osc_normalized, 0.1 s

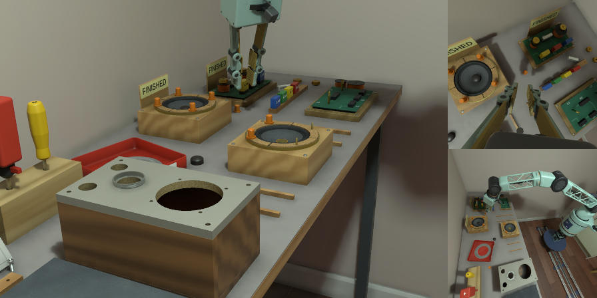R 1175 -224 966, 21 -25 -95, -61 -79 8, 29. Camera 614 1003 1316, 42 -83 -38, -90 -45 -2

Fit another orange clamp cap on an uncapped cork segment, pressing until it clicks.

[0.070, -0.089, -0.067, -0.012, -0.051, -0.078, 0.67]
